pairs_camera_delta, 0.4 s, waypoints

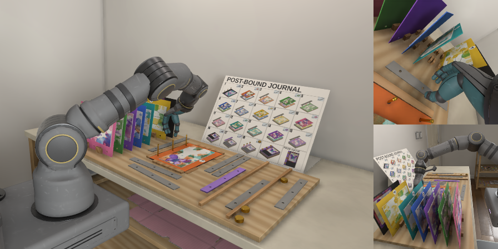R -59 30 1182, -5 96 28, -70 -23 68, 32, tips 12 17 105, 18 62 105, 3 62 105. Base. Camera 1254, 5 -96 -28

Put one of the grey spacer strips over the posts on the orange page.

position x=-6 y=+36 z=+13 rotation rx=+0.2 ry=-5.6 rz=-1.6 grip=+1 thumb thumb_x=+0 thumb_y=+0 thumb_z=+0 index index_x=+0 index_y=+0 index_z=+0 | base forward=+0 left=+0 turn_left=+0.0
